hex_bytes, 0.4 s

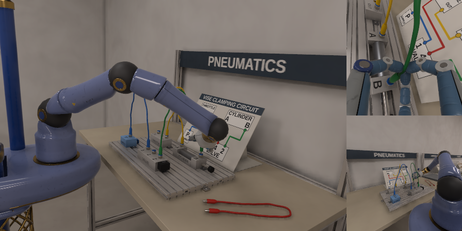R 138 333 990, -5 45 89, 100 0 5, 3, tips 0 -10 132, 8 6 131, -7 6 132. Base. Camera 461, 1 23 97, 100 -6 0

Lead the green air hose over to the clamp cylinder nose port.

78F7F97BA800800800FFF800800800800800800800800800800800800
